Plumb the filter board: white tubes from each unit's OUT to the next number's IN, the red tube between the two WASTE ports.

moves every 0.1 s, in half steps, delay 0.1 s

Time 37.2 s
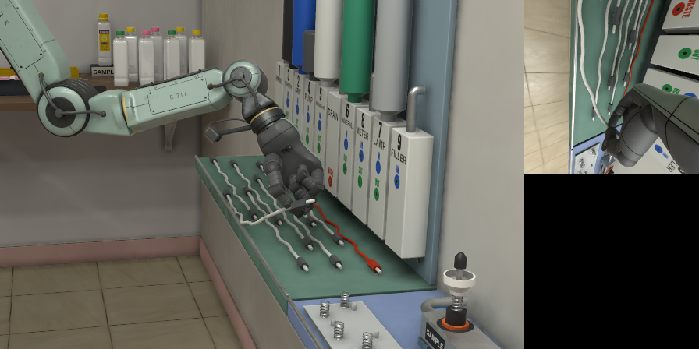C514 R519604609511540409560570538000t524541629i529559630m508554576r487552567e413571660

R536474466464474526500
R536474466465474527500
R536474463465474527500
R536476463464474526500
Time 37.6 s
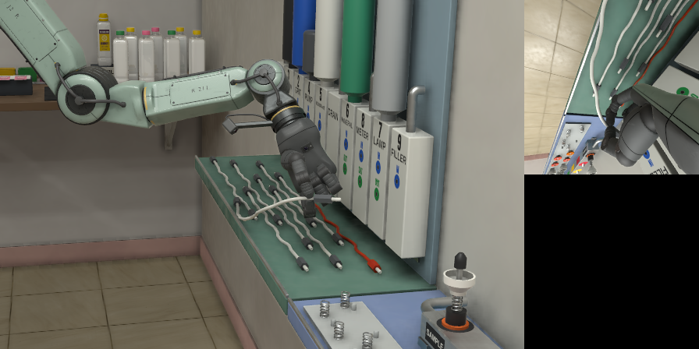C514 R528598601524517404537589525000t524541629i530559630m508554576r487552567e422565659

R536476466464474526500
R536476468462472527500
R536478471464474526500
R536484480467476526500
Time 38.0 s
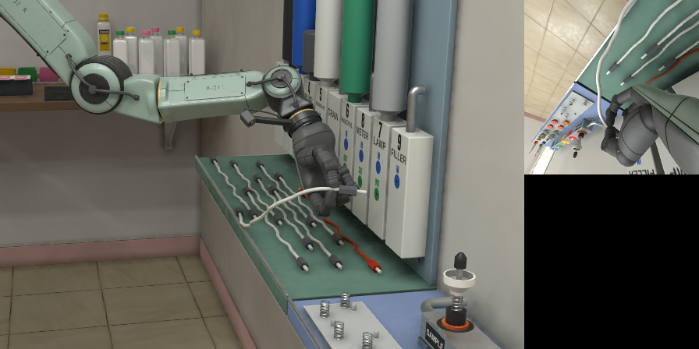C514 R536593594539499408517598507000t524541629i530559630m508554576r487552567e428560658

R534490490470478523500
R526496498480484514500
R514498500491492505500
R506500500
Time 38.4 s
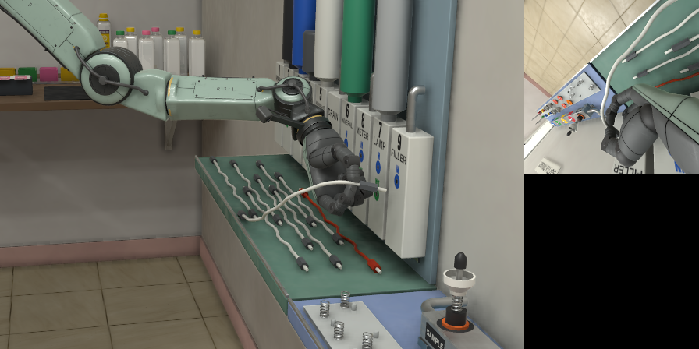C514 R542591593550490414505600492000t524541629i530559630m508554576r487552567e432557658

hold
hold
hold
hold
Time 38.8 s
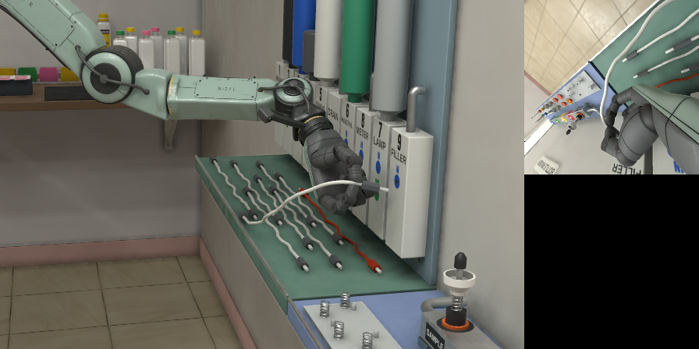C514 R543591593550491414505600492000t524541629i530559630m508554576r487552567e432557658

hold
R501500501502494496500
R503500503503488492500
R504500504503478483500
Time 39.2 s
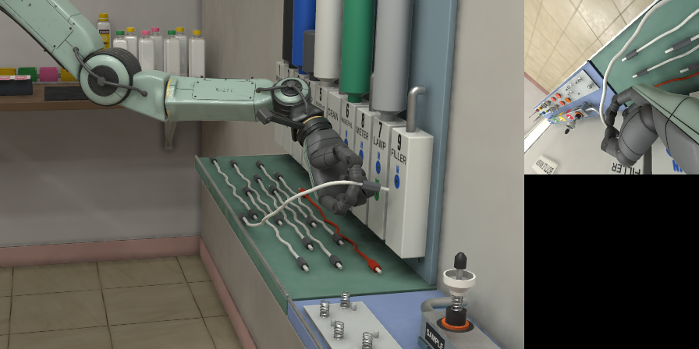C514 R543591594554490416508599494000t524541629i530559630m508554576r487552567e429559658

R507496504505470476500
R504498504503474480500
R503498503502484487500
R503500503502490493500
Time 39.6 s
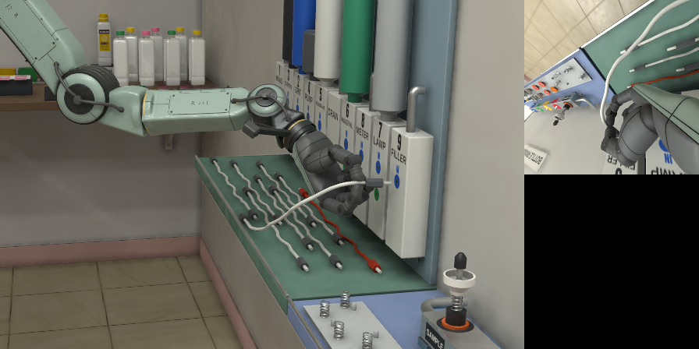C514 R545590595565484426523597499000t524541629i530559630m508554576r487552567e420567656

R501500501500496497500
hold
hold
hold
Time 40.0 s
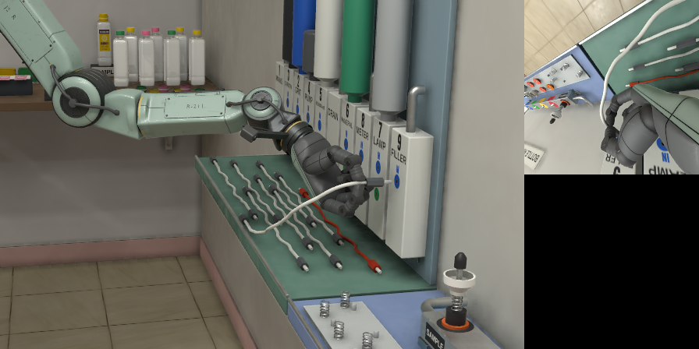C514 R545590595566483427524597500000t524541629i530559630m508554576r487552567e419568656

R503498500
R506498500500500497500
R510500502
R513502502
